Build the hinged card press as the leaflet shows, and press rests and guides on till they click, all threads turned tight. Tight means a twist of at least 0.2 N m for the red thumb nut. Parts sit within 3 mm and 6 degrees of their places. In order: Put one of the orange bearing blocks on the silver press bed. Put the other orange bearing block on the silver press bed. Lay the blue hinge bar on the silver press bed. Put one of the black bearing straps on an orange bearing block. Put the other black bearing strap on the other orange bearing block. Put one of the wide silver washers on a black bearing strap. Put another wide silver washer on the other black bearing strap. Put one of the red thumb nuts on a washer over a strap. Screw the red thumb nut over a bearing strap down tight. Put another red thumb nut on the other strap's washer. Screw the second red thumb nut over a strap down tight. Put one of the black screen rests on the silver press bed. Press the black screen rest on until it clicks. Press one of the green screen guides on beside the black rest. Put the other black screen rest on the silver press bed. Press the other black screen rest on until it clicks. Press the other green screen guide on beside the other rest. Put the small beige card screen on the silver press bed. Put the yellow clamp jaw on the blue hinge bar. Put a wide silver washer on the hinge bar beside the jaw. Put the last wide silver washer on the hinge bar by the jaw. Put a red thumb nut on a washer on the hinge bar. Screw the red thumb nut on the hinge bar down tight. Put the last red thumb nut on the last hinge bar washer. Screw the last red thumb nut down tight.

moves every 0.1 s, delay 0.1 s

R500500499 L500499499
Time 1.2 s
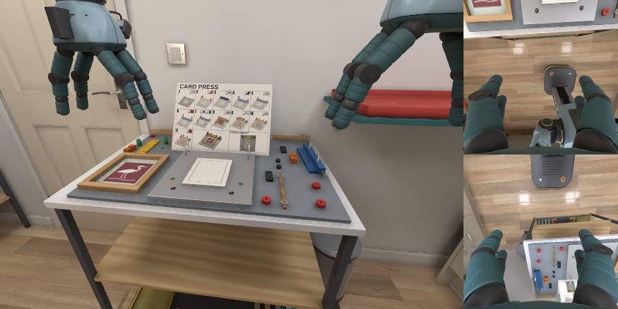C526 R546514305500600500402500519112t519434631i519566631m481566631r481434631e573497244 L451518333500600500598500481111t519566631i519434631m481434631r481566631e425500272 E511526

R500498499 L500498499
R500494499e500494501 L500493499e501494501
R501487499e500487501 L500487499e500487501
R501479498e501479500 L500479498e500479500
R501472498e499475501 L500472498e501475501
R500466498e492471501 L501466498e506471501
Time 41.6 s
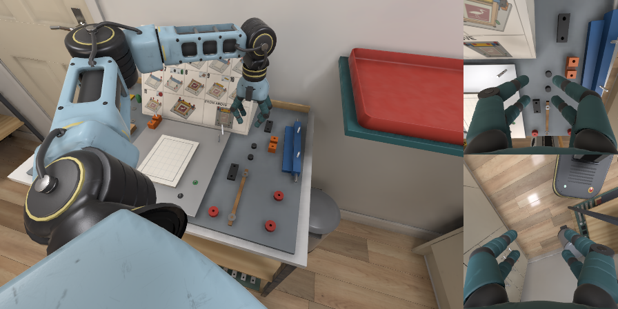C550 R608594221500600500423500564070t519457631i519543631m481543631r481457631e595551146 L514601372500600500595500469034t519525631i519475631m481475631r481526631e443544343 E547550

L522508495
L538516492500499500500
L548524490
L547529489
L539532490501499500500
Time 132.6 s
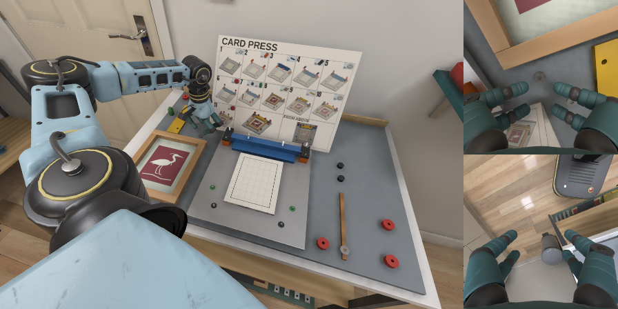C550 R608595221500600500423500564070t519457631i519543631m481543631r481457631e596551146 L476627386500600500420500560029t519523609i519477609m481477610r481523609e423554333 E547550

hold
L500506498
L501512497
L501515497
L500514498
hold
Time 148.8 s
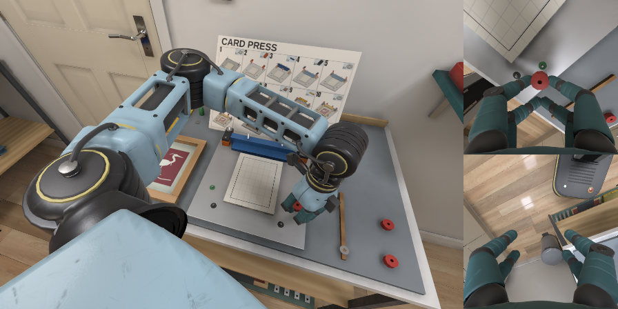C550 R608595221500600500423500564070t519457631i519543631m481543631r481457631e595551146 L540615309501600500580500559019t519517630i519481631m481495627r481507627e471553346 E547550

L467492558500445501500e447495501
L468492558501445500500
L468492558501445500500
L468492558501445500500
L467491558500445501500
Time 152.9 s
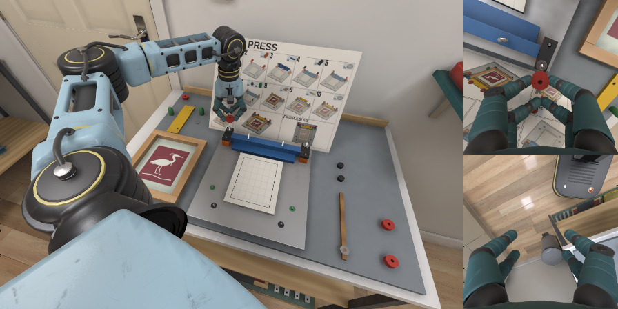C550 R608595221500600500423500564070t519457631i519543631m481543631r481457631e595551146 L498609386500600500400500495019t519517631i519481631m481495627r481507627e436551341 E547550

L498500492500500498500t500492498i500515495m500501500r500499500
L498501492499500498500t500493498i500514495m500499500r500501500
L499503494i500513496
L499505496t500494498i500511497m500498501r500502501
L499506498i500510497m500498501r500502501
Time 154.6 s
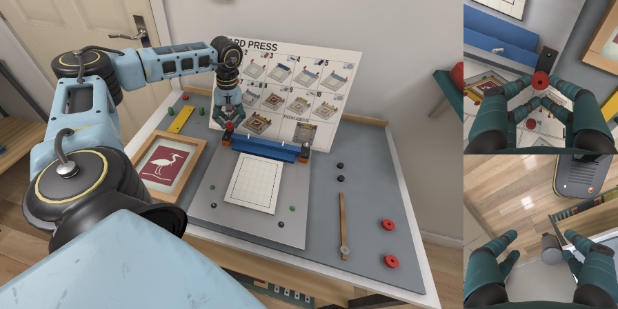C550 R608595221500600500423500564070t519457631i519543631m481543631r481457631e596551146 L498614383503600499400503495020t518517631i519481631m481494627r481507627e434552340 E547550

L504499499501521502500
L507499499501535502500i500535481m500520488r500480488
L509499497501553502500
L511499495501566501500
L511499492501575500500
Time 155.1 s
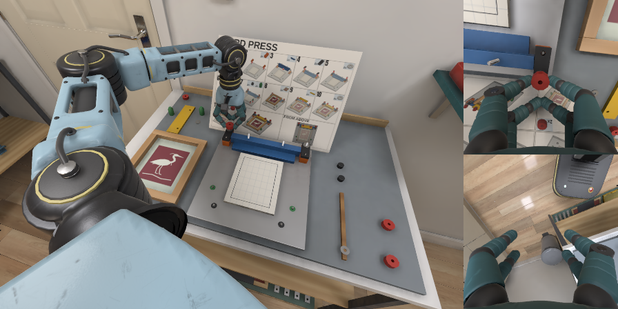C550 R608595221500600500423500564070t519457631i519543631m481543631r481457631e596551146 L500614382500600500406500535018t518517630i519482631m481495626r481506626e436553341 E547550

L509499490500578500500
L507499488500580500500
L505499486500580500500e499498500
L502499486500581500500e496498499
L499499485500581500500e494497498
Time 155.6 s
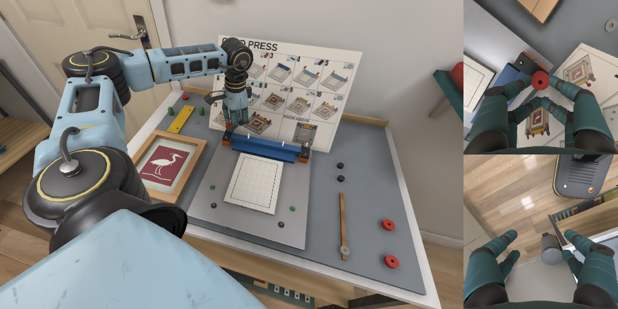C550 R608595221500600500423500564070t519457631i519543631m481543631r481457631e596551146 L503614379500600500475500597018t519517630i519482631m481496626r481506626e437553341 E547550

L496499486500581500500
L493499487500580500500
L491499489500580500500
L489499491500580500500
L487499494500581500500
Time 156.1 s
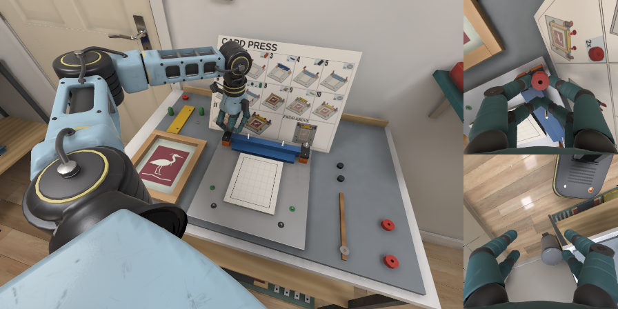C550 R608595221500600500423500564070t519457631i519543631m481543631r481457631e595551146 L502614374500600500575500567018t519517630i519482631m481496626r481506626e434553339 E547550

L487499497500581500500
L486499500500581500500
L487499502500581500500
L488499505500581500500
L489499508500580500500
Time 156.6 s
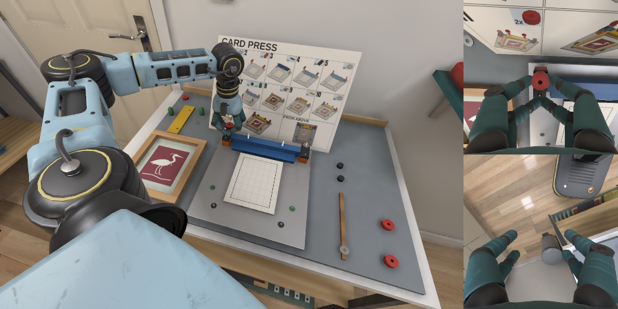C550 R608595221500600500423500564070t519457631i519543631m481543631r481457631e595551146 L496614374500600500589500454018t519517630i519482631m481496626r481506626e429553337 E547550

L491499510500580500500
L494499511500581500500
Re500500500 L497499512500581500500e504497503
L500499513500581500500
L503499512500581500500
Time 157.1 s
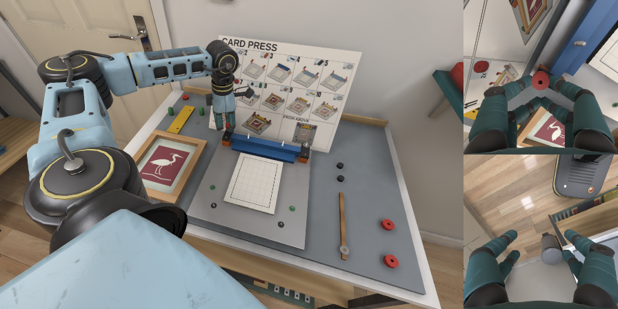C550 R608595221500600500423500564070t519457631i519543631m481543631r481457631e596551146 L494614378500600500511500401018t519517630i519482631m481496626r481506626e429553337 E547550

L505499511500577500500
L504499507500556500500
L503499504500533499500
hold
hold
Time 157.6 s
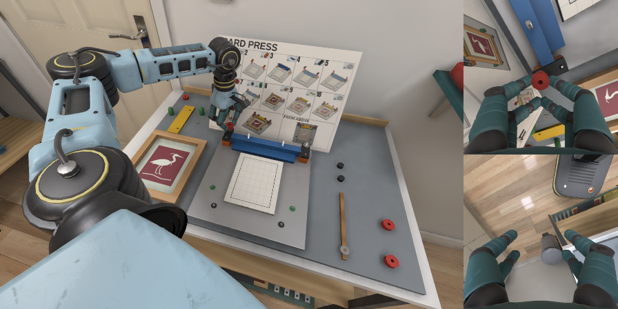C550 R608595221500600500423500564070t519457631i519543631m481543631r481457631e596551146 L495614381500600499427500431018t519517631i519482631m481496626r481506626e432553339 E547550

hold
hold
L499499499501496500500t500482493i500527487m500515491r500485492
L499500498501491500500t500494498i500510497m500505497r500495497
L497500496501478500500t500501500i500499500m500499500r500501500
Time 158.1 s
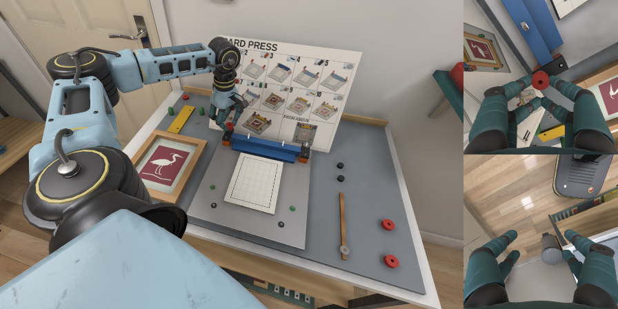C550 R608595221500600500423500564070t519457631i519543631m481543631r481457631e596551146 L495614382500600500426500433018t519517631i519482631m481495626r481506627e432553339 E547550

L496500494500464500500t500503500i500497500m500497500r500503500
L495500491500448500500t500504500i500495500m500495500r500504500
L496499489500436500500t500506500i500493500m500488502r500511502
L498499488500428500500t500504500i500495500m500487503r500512503
L500499487500424500500i500499500m500488503r500511503
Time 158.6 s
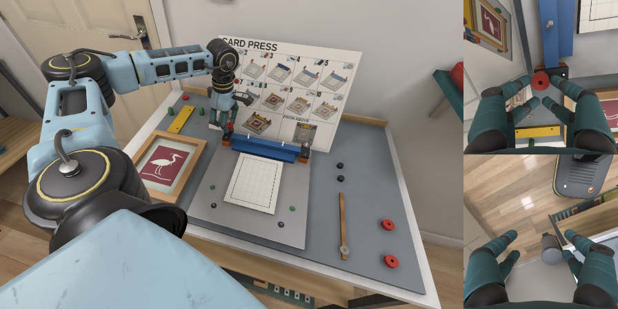C550 R608595221500600500423500564070t519457631i519543631m481543631r481457631e596551146 L494614379500600501467500405029t518522631i519477631m481489627r481511627e430553338 E547550

L502500487500422500500m500492502r500507502
L504499488500422499500r500505501
L506500489500422499500m500497501r500503501
L508499491500422499500e503498503
L510499493500422500500e507498505
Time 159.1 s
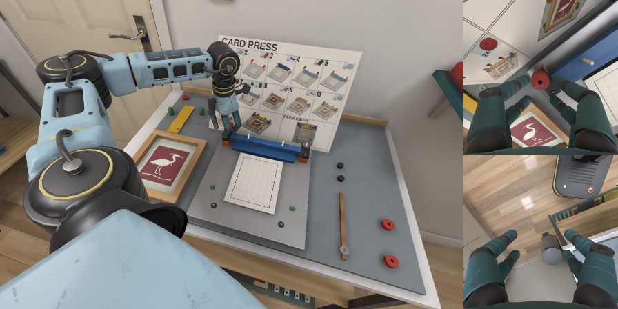C550 R608595221500600500423500564070t519457631i519543631m481543631r481457631e596551146 L495614375500600500565500424032t518524631i519475631m481477630r481523630e429553337 E547550

L512499495500422500500e509498506
L512500498500423500500e510500506
L512499501501423499500e511500506
L511499503500422499500e511500506
L510499505500422499500e511499506
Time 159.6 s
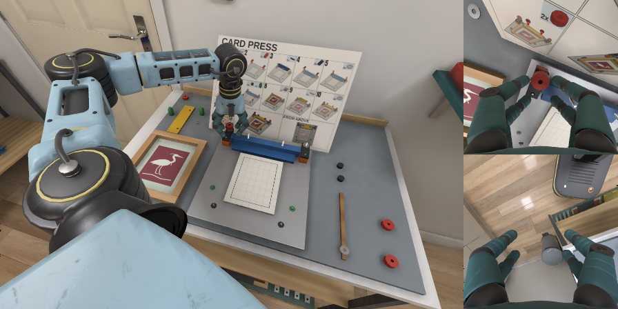C550 R608595221500600500423500564070t519457631i519543631m481543631r481457631e596551146 L500614373500600500598500519032t518524631i519476631m481476631r481524631e432553339 E547550

L508500507500422500500e512499506
L507500509500422500500
L505499511500422500500
L502499511501422500500
L499499511501423500500
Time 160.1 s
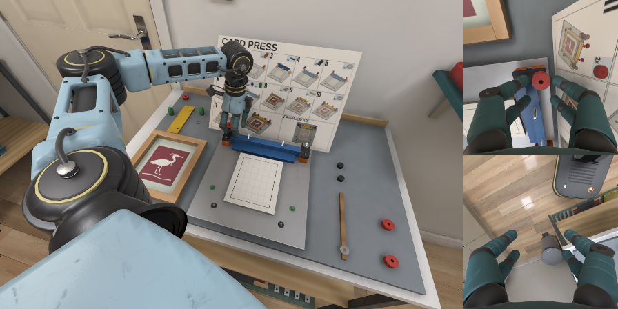C550 R608595221500600500423500564070t519457631i519543631m481543631r481457631e596551146 L503614377500600500531500595032t518524631i519476631m481476631r481524631e436552341 E547550

L497500511501423500500
L494499510500423499500
L492499509500422499500
L490499508500422499500e496498499
L489500506500422500500e496498499
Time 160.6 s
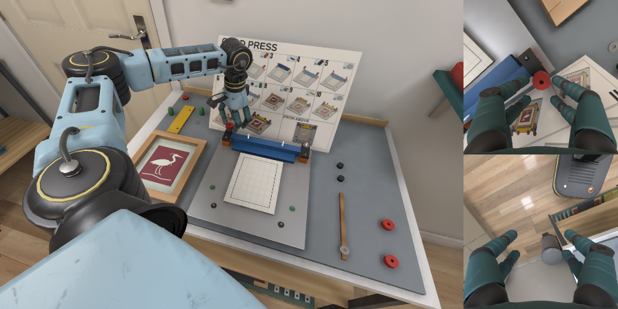C550 R608595221500600500423500564070t519457631i519543631m481543631r481457631e595551146 L502614381500600500425500567032t518524631i519476631m481476631r481524631e436553341 E547550

L488499503501422500500e494498497
L488499500501426500500e492499497
L490499499500446500500
L494500499500469499500
hold
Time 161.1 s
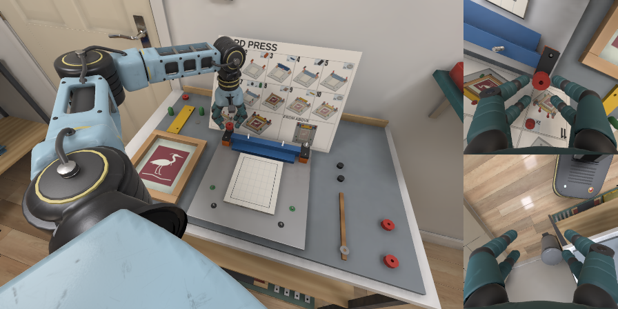C550 R608595221500600500423500564070t519457631i519543631m481543631r481457631e596551146 L498614383500600501401500483032t518524631i519476631m481476631r481524631e434552340 E547550

hold
hold
hold
L500499499500503500500t500494500i500506500m500505500r500494500
L501499499500508500500t500498499i500504499m500503499r500496499
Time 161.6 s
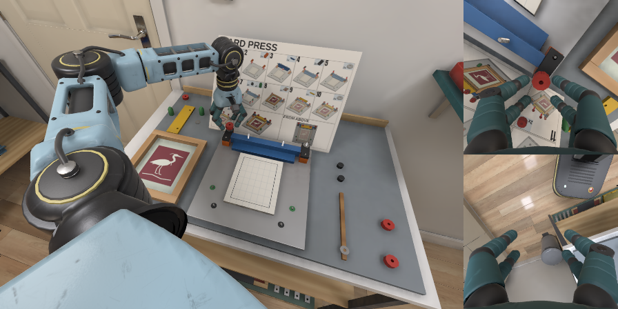C550 R608595221500600500423500564070t519457631i519543631m481543631r481457631e596551146 L497614383500600501404500473030t518523631i519477631m481477631r481523631e434552340 E547550

L503499500500521500500t500491498i500515496m500515496r500485496
L505499500500535500500t500496500i500504500m500504500r500496500
L508499499500552500500t500502501i500498501m500502501r500498501
L510499497500564500500m500500502r500500502
L511499495500573500500t500492497i500513495m500510496r500490496
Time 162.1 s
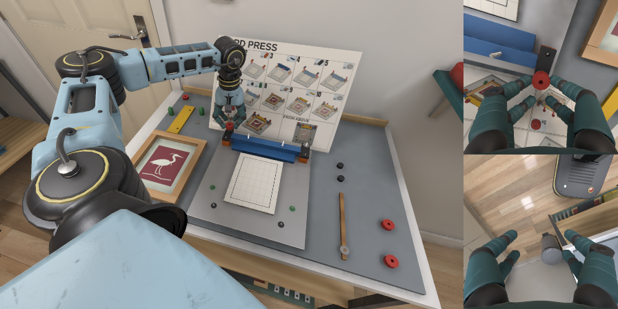C550 R608595221500600500423500564070t519457631i519543631m481543631r481457631e596551146 L499614383500600500401500513024t518521631i519480631m481484630r481516630e435553340 E547550

L510499493500576500500t500482493i500526489m500523489r500477489
L508499491500578500500t500476489i500534482m500529482r500471482
L507499489500578500500t500478490m500521487r500479487e502498502
L504499488500578500500t500478490i500533482r500479487e500498500
L502499487501578500500m500520488e498497500
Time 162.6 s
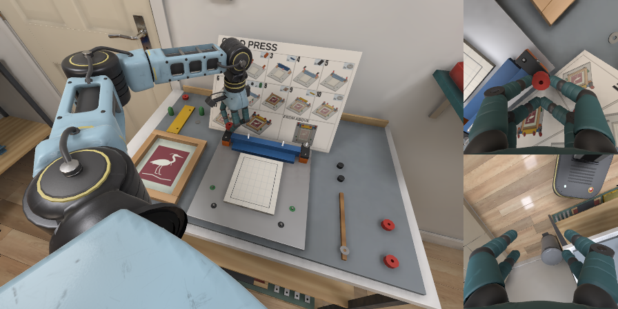C550 R608595221500600500423500564070t519457631i519543631m481543631r481457631e595551146 L503614379500600500470500595019t519518630i519483630m481495626r481505626e437553341 E547550

L499499487501578500500
L497499487500578500500
L494499488500578500500
L492499489500578500500
L490499491500578500500
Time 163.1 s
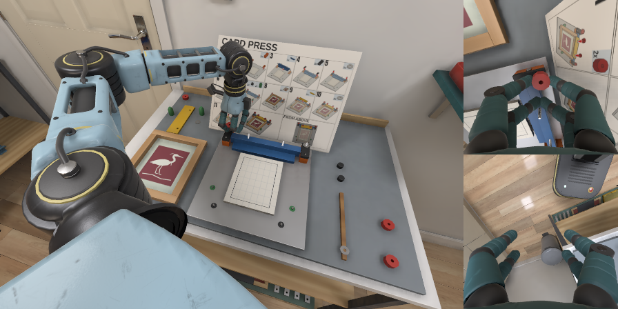C550 R608595221500600500423500564070t519457631i519543631m481543631r481457631e596551146 L502614375500600500568500573019t519518630i519483630m481495627r481505627e434553340 E547550

L489499493500578500500
L488499496500578500500
L487499498500578500500
L487499501500578500500
L488499503500578500500
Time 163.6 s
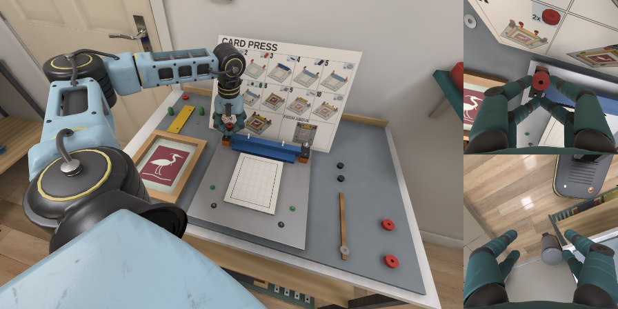C550 R608595221500600500423500564070t519457631i519543631m481543631r481457631e596551146 L498614373500600500599500486019t519518630i519483630m481495627r481505627e431553338 E547550

L489499506500578500500
L491499508500578500500
L493499509500578500500
Re500500500 L495499510500578499500e502497501
L498499511500578499500
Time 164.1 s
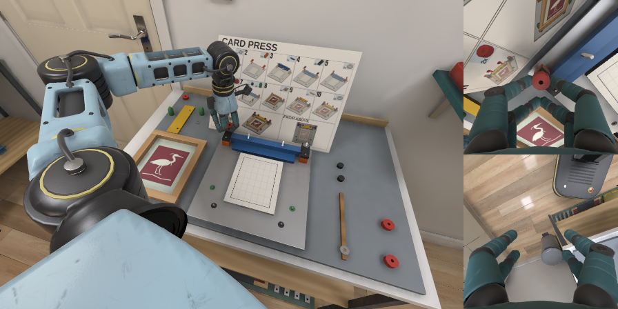C550 R608595221500600500423500564070t519457631i519543631m481543631r481457631e596551146 L494614376500600500537500407019t519518630i519483630m481495627r481505627e429553337 E547550

L500499511500578500500
L503499511501578500500
L505499510500574500500
L505499506500555500500
L503499503500532500500
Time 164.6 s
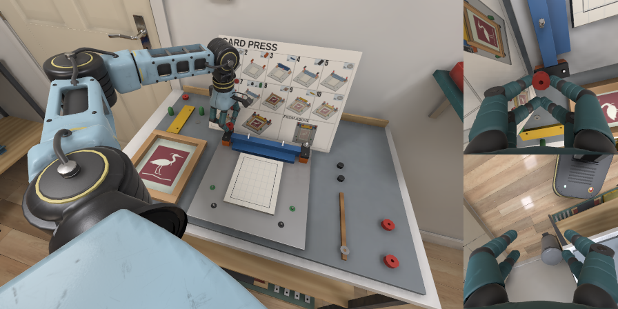C550 R608595221500600500423500564070t519457631i519543631m481543631r481457631e596551146 L495614381500600500439500421019t519518630i519483630m481495627r481505627e431552338 E547550

hold
hold
hold
hold
L499499499500497500500t500484494i501526488m500516491r500484491
L499499498500492500500t500494498i500509497m500506497r500495497
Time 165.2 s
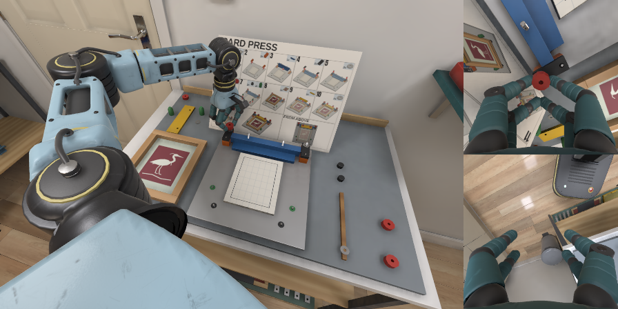C550 R608595221500600500423500564070t519457631i519543631m481543631r481457631e596551146 L495614382500600500425500434019t519518630i519483630m481495627r481505627e432553339 E547550

L497499496500479500500t500501500i500499500m500499500r500501500
L496499494500465500500t500503500i500497500m500497500r500503500
L495499492500448500500t500504500i500496500m500495500r500504500
L495499489500435500500
L497499488500428500500
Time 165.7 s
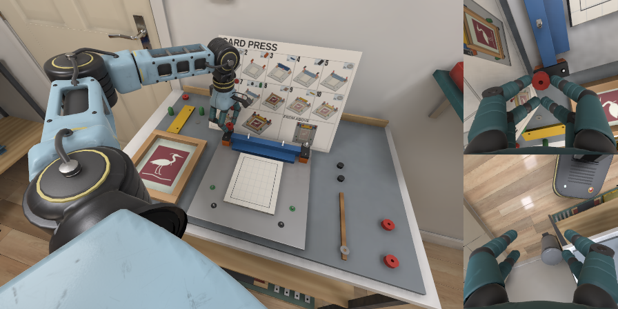C550 R608595221500600500423500564070t519457631i519543631m481543631r481457631e596551146 L495614380500600500450500413026t519521630i519479631m481491627r481508627e431553338 E547550

L499500487500424500500t500499500m500492502r500509502
L502499487500423500500t500500501i500499500m500490503r500511503
L504499488500422500500t500501501m500490503r500511503
L506499489500422500500m500493502r500508502e501498501
L508499491500422500500i500499500m500495501e503498503
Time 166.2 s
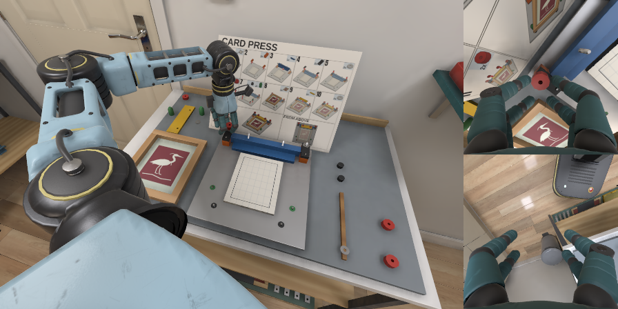C550 R608595221500600500423500564070t519457631i519543631m481543631r481457631e596551146 L495614375500600500556500417030t519523631i519477631m481480630r481520630e429553337 E547550

L510499492500422500500m500497501r500503501e506498504
L512500495500422500500e508499505
L512500497500422500500e509500506
L512500500501422500500e509500505
L511500503501422500500e511500506
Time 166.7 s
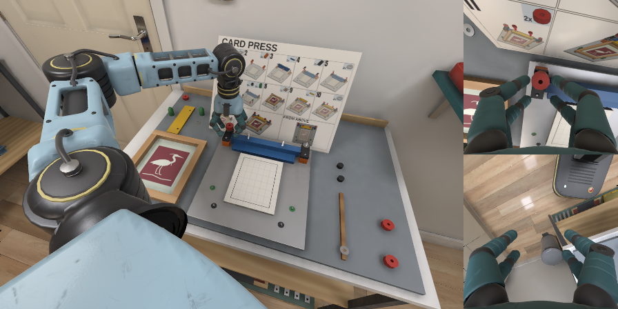C550 R608595221500600500423500564070t519457631i519543631m481543631r481457631e596551146 L498615373500600500600500497031t519524631i519476631m481476631r481524631e431553338 E547550

L510499506501422500500e511500505
L509499507500422500500e511499506
L507499509500422499500
L505499510500423499500
L502499512500423500500
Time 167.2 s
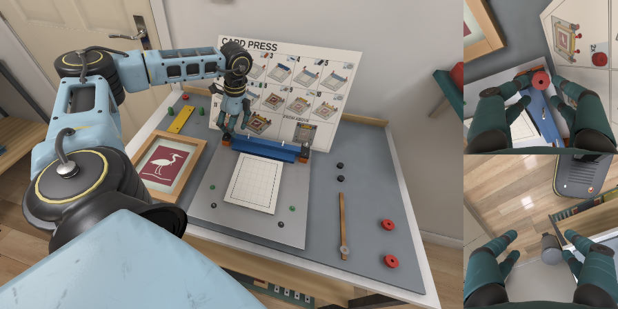C550 R608595221500600500423500564070t519457631i519543631m481543631r481457631e596551146 L503614376500600500551500586031t519524631i519476631m481476631r481524631e435552340 E547550

L499499512500423500500
L497500511500422500500
L494500510500422500500
L492499509500422500500
L490499508500422500500e497498500
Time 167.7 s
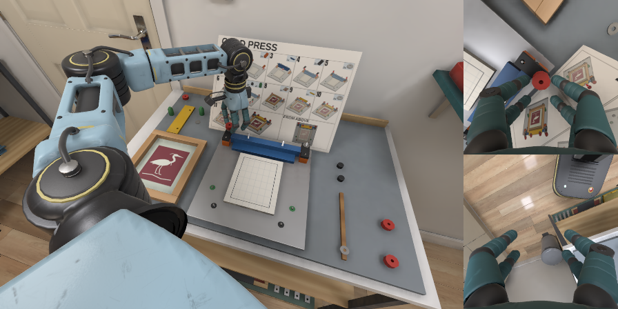C550 R608595221500600500423500564070t519457631i519543631m481543631r481457631e595551146 L503614380500600500451500587031t519524631i519476631m481476631r481524631e437553341 E547550

L489499505500422500500e496497499
L488499503500422500500
L488499501500426500500
L490500499500446500500
L494500499500469500500
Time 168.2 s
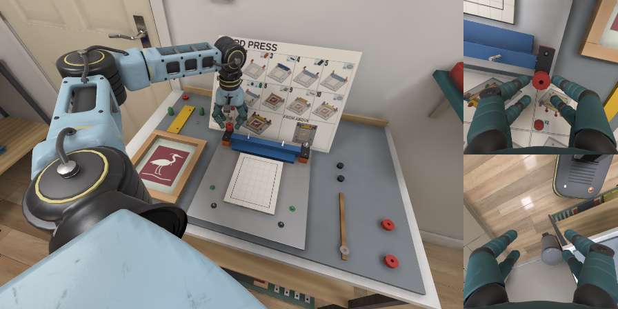C550 R608595221500600500423500564070t519457631i519543631m481543631r481457631e596551146 L498614383500600500400500491031t519524631i519476631m481476631r481524631e434553340 E547550

hold
hold
hold
hold
L500499499500503500500t500495500i500505500m500505500r500495500
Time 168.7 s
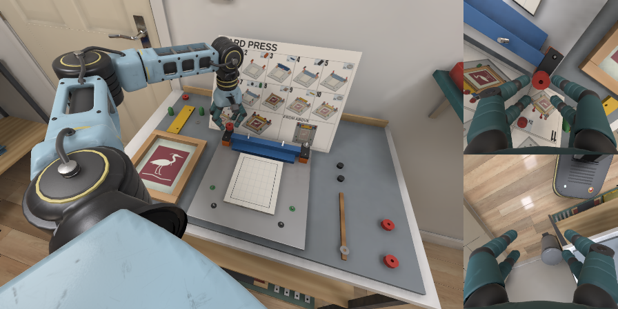C550 R608595221500600500423500564070t519457631i519543631m481543631r481457631e596551146 L497614383500600500404500473031t519524631i519476631m481476631r481524631e434553340 E547550

L501499499500508500500i500510500m500510500
L503499499500521500500t500495500m500504500r500495500
L506499500500535500500t499500500i500499500m500505500r500495500
L508500499500552500500m500503500r500495500
L510499497501565500500t500495498i500508497m500506498r500494498
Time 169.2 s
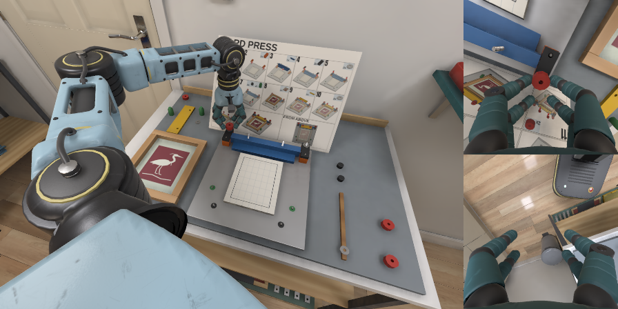C550 R608595221500600500423500564070t519457631i519543631m481543631r481457631e596551146 L498614383500600500400500497024t518520631i519480631m481483631r481517631e435553340 E547550

L510499495501572500500t500485495i500522492m500518492r500483492
L510499493501576500500t500478491i500533484m500528485r500473485
L509499491500577500500t500477489i500534481m500526484r500474484e504498502
L507499489500578500500t500477489i500535481m500521487r500479487e502497502
L505499488500578500500e500497500
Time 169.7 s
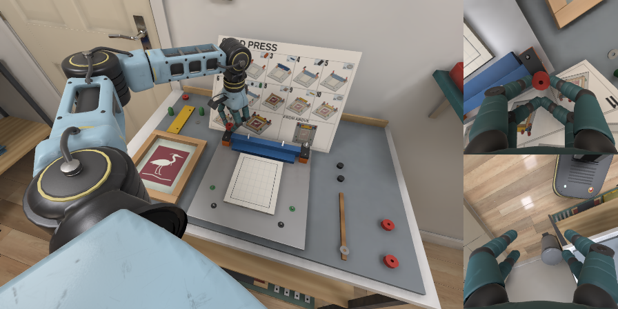C550 R608595221500600500423500564070t519457631i519543631m481543631r481457631e595551146 L502615381500600500442500582018t518517630i519483630m481496626r481506627e437553341 E547550

L502499487500578500500e498499499
L499499486500578500500e495499499
L497499487500578500500
L494499488500577500500
L492499489500577500500
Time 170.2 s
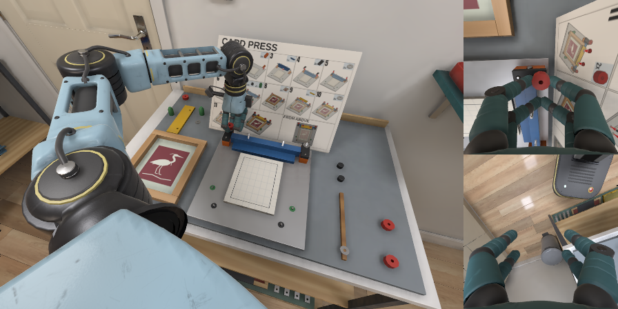C550 R608595221500600500423500564070t519457631i519543631m481543631r481457631e596551146 L502614376500600500552500585018t518517630i519483631m481496626r481506627e435552340 E547550

L490499491500577500500
L489499493500578500500
L488499495500578500500
L487499498500578500500
L487499501500578500500
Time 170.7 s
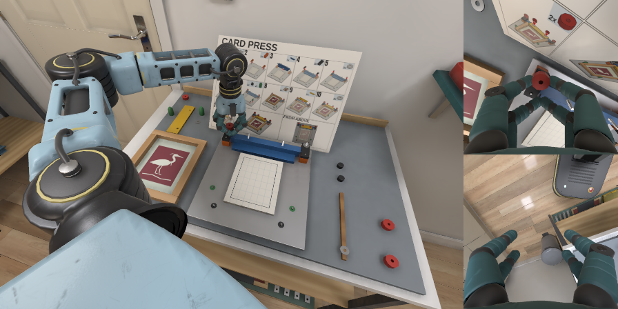C550 R608595221500600500423500564070t519457631i519543631m481543631r481457631e596551146 L498614373500600500600500497018t518517630i519483631m481496626r481506627e431553338 E547550

L488499503500578500500
L489499505500578500500
L491499508500578500500
L493499509500578500500
L495499510500578500500
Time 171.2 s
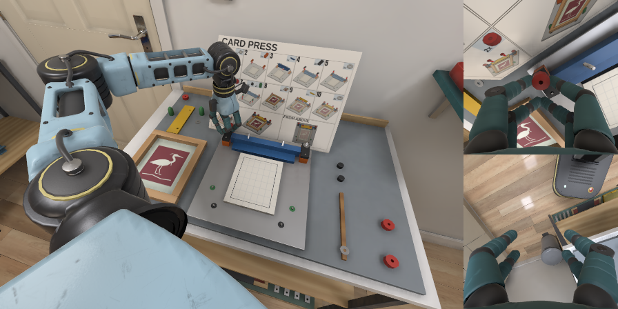C550 R608595221500600500423500564070t519457631i519543631m481543631r481457631e596551146 L495615375500600500556500417018t518517630i519483631m481496626r481506627e429553337 E547550

Re500499502 L498499511500578500500e504497503
L500499511500578500500
L503499511500578500500
L505499510500574500500
L504499506500554500500
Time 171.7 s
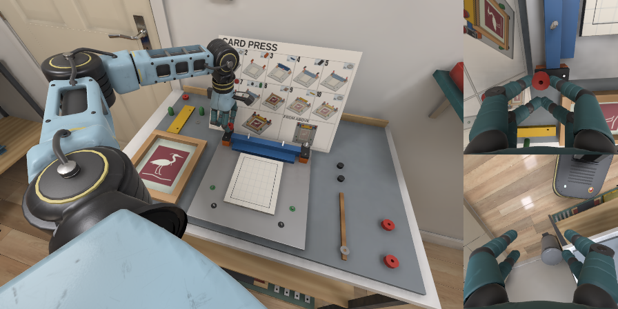C550 R608595221500600500423500564070t519457631i519543631m481543631r481457631e596551146 L495615380500600500446500416018t518517630i519483631m481496626r481506627e431552338 E547550

L502499503500532500500
hold
L500499500
hold
hold
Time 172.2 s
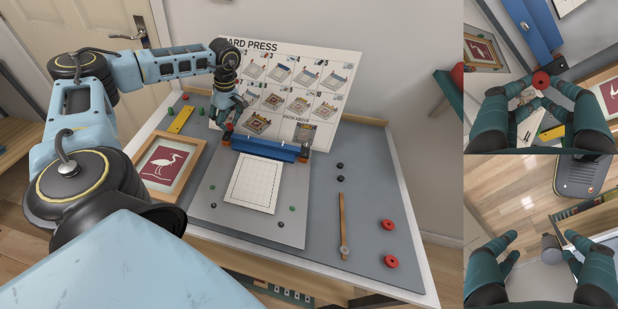C550 R608595221500600500423500564070t519457631i519543631m481543631r481457631e595551146 L495615382500600500425500434018t518517630i519483631m481496626r481506627e432553339 E547550

L499499499500497500500t500483493i500528487m500515491r500484491
L499499498500492500500t500494498i500510496m500505497r500494497
L497499496500479500500t500501500i500499500m500499500r500501500
L496499495500465500500t500503500i500497500m500497500r500503500
L495499492500448500500t500505500i500495500m500496500r500505500
L495499490500435500500t500506500i500494500m500488502r500511502
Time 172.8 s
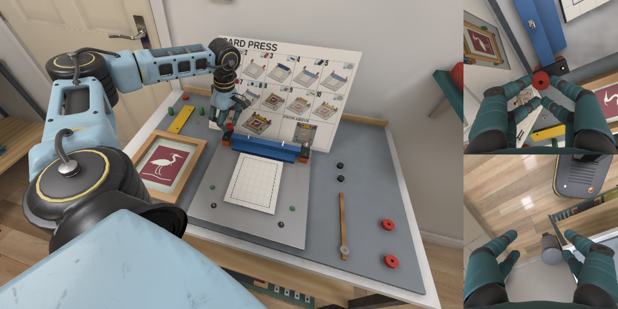C550 R608595221500600500423500564070t519457631i519543631m481543631r481457631e596551146 L495614381500600500443500418024t518520631i519480631m481493627r481508627e431553338 E547550

L497499488500428500500t500504500i500496500m500486503r500512503
L499500487500424500500t500501500i500499500m500488503r500511503
L502500487500423500500m500492502r500507502
L504499488500422500500r500505501
L506499489500422500500m500497501r500503501
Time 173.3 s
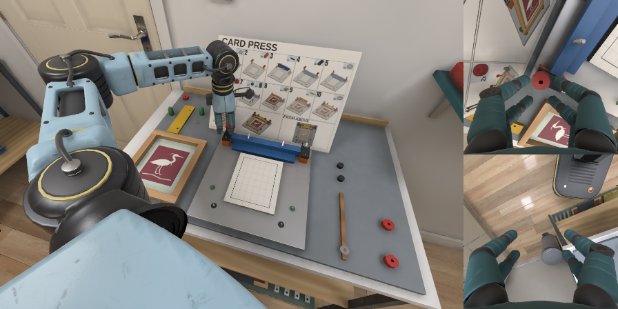C550 R608595221500600500423500564070t519457631i519543631m481543631r481457631e596551146 L494614377500600500527500404032t518524631i519476631m481479630r481521630e429553337 E547550

L508499490500422500500e502498502
L510500492501422500500e505498504
L512500495501422500500e508498505
L512500498501422500500e508500505
L512499501500422499500e510500506
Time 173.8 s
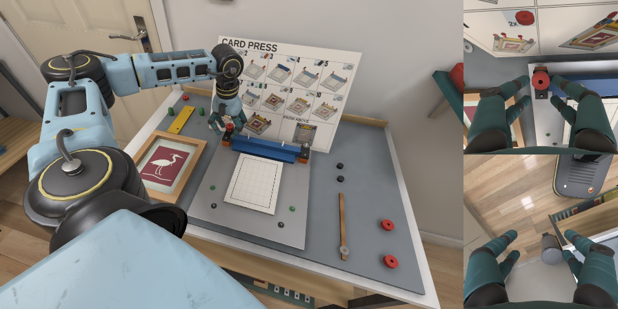C550 R608595221500600500423500564070t519457631i519543631m481543631r481457631e596551146 L497615373500600500597500476032t518524631i519476631m481476631r481524631e430553338 E547550

L511499503500422499500e511499506
L510499505500422500500
L509499507500423500500
L507500509500423500500
L505500510500423500500
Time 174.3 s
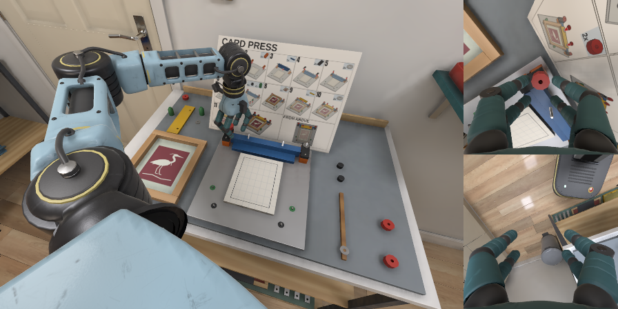C550 R608595221500600500423500564070t519457631i519543631m481543631r481457631e596551146 L502615375500600500568500573032t518524631i519476631m481476631r481524631e434553340 E547550

L502500511500422500500
L499499511500422500500
L497499511500422500500
L494499511501422500500e501498501
L492499509501422500500e500498501
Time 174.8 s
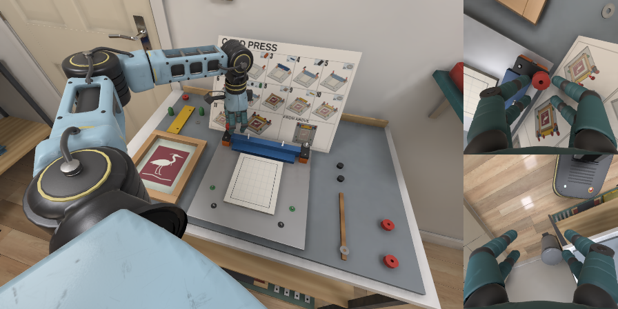C550 R608595221500600500423500564070t519457631i519543631m481543631r481457631e595551146 L503615379500600500470500595032t518524631i519476631m481476631r481524631e437553341 E547550

L490499508501422500500e497497499
L489500505500423500500
L488499503500423500500
L488500500500426500500
L490499499500446500500
